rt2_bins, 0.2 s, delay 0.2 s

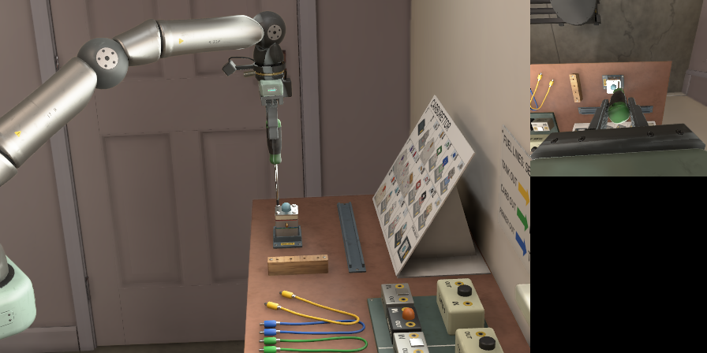R 727 -21 254, 0 0 -100, 52 86 0, 34. Base. Camera -308 -1557 845, 51 78 -35, 82 -56 -5

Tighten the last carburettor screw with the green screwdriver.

0 129 129 128 128 128 41 189 128 128 128
